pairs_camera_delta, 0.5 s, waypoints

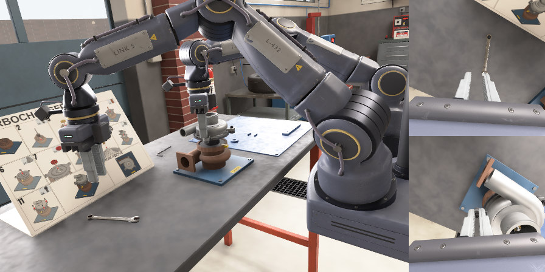R -2 -9 839, 10 94 32, 7 -33 94, 8. L -237 82 638, 10 94 32, 21 -34 92, 22. Base. Camera 394, -10 -94 -32

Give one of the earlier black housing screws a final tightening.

R: position x=+1 y=+1 z=-4 rotation rx=-3.5 ry=-32.5 rz=-10.9 grip=+15 | L: position x=+0 y=+0 z=+0 | base forward=+0 left=+0 turn_left=+0.0
